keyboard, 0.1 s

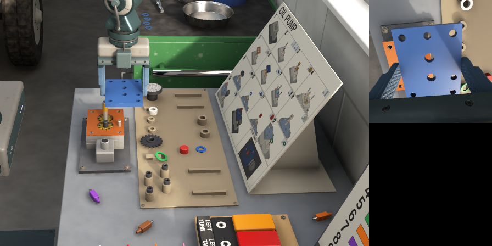R -104 656 1172, 0 100 0, 100 0 10, 84. Base. Camera 766, 3 53 85, 100 -5 0

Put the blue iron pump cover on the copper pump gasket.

> a11 s9 x10
